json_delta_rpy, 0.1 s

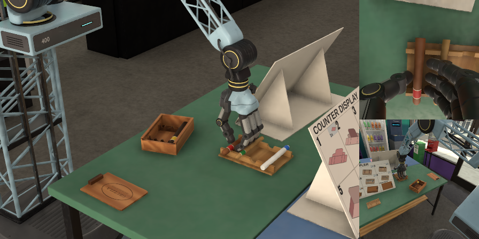R 865 57 39, 0 -1 -100, 100 -6 0, 23, tips 0 -24 176, 30 22 178, 0 22 179, -30 22 178. Base. Camera 1597 -1250 893, -52 72 -46, 82 57 -4

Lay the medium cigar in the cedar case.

{"arm": {"grip": 0.14, "thumb": {"thumb_x": 0.0, "thumb_y": 1.0, "thumb_z": 0.0}, "index": {"index_x": 0.0, "index_y": -1.5, "index_z": 0.0}, "middle": {"middle_x": 0.0, "middle_y": -2.1, "middle_z": 0.0}, "ring": {"ring_x": 0.0, "ring_y": -1.5, "ring_z": 0.0}}}
